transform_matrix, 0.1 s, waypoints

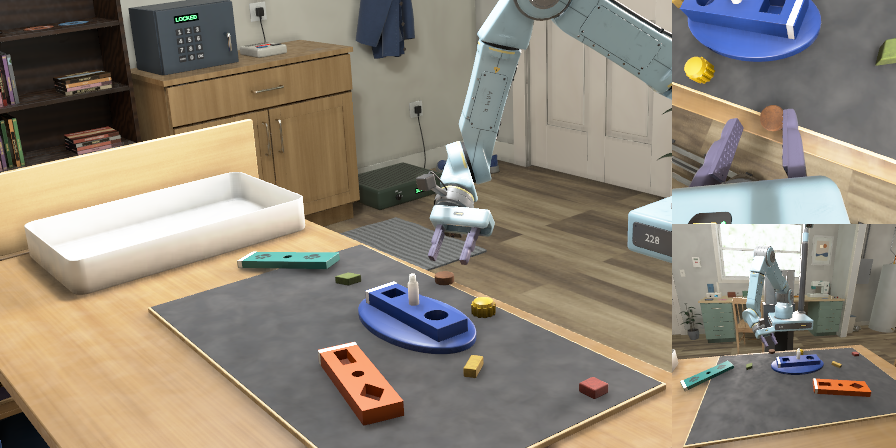R 564 -196 855, 71 35 -61, 44 -90 0, 46. Camera 1510 968 1437, -51 -80 -33, -82 56 -8
matrix: 0.551 0.436 0.711 0.564 0.265 -0.900 0.345 -0.196 0.791 -0.002 -0.612 0.855; gripper: 0.046

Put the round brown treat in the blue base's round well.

matrix: 0.551 0.437 0.711 0.570 0.266 -0.900 0.346 -0.193 0.791 -0.001 -0.612 0.849
